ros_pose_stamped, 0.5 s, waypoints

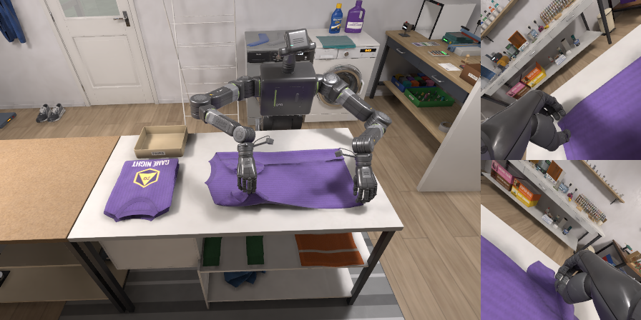R 661 -220 105, 12 1 -99, 99 6 12, 0, tips 16 44 121, 20 59 125, 4 56 124, -12 54 121, -27 56 109. L 659 230 33, 4 0 -100, -100 1 -4, 26, tips 15 -26 124, 21 -68 125, 4 -68 125, -13 -68 122, -28 -70 109. Base. Camera 1432 -255 925, -76 -1 -65, 2 100 -3
right_pose: {position: {x: 0.6609, y: -0.2204, z: 0.1047}, orientation: {x: 0.685, y: 0.726, z: 0.043, w: 0.041}}
right_gripper: {position: 0.0000}
right_thumb: {thumb_x: 0.0160, thumb_y: 0.0444, thumb_z: 0.1214}
right_index: {index_x: 0.0204, index_y: 0.0586, index_z: 0.1247}
right_middle: {middle_x: 0.0035, middle_y: 0.0564, middle_z: 0.1241}
right_ring: {ring_x: -0.0124, ring_y: 0.0539, ring_z: 0.1214}
right_little: {little_x: -0.0274, little_y: 0.0557, little_z: 0.1094}
left_pose: {position: {x: 0.6591, y: 0.2298, z: 0.0331}, orientation: {x: -0.705, y: 0.709, z: -0.014, w: 0.016}}
left_gripper: {position: 0.0265}
left_thumb: {thumb_x: 0.0148, thumb_y: -0.0262, thumb_z: 0.1245}
left_index: {index_x: 0.0211, index_y: -0.0676, index_z: 0.1254}
left_middle: {middle_x: 0.0036, middle_y: -0.0678, middle_z: 0.1253}
left_ring: {ring_x: -0.0127, ring_y: -0.0683, ring_z: 0.1216}
left_little: {little_x: -0.0276, little_y: -0.0699, little_z: 0.1095}
base: {forward: 0.0000, left: 0.0000, turn_left: 0.000}

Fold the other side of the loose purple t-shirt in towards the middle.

right_pose: {position: {x: 0.6610, y: -0.2203, z: 0.1046}, orientation: {x: 0.685, y: 0.726, z: 0.043, w: 0.041}}
right_thumb: {thumb_x: 0.0170, thumb_y: 0.0523, thumb_z: 0.1184}
right_index: {index_x: 0.0201, index_y: 0.0504, index_z: 0.1217}
right_middle: {middle_x: 0.0037, middle_y: 0.0540, middle_z: 0.1231}
right_ring: {ring_x: -0.0124, ring_y: 0.0546, ring_z: 0.1214}
right_little: {little_x: -0.0273, little_y: 0.0565, little_z: 0.1094}
left_pose: {position: {x: 0.6607, y: 0.2293, z: 0.0190}, orientation: {x: -0.705, y: 0.709, z: -0.009, w: 0.008}}
left_gripper: {position: 0.0392}
left_thumb: {thumb_x: 0.0149, thumb_y: -0.0196, thumb_z: 0.1245}
left_index: {index_x: 0.0211, index_y: -0.0741, index_z: 0.1254}
left_middle: {middle_x: 0.0036, middle_y: -0.0742, middle_z: 0.1253}
left_ring: {ring_x: -0.0127, ring_y: -0.0747, ring_z: 0.1215}
left_little: {little_x: -0.0277, little_y: -0.0765, little_z: 0.1094}
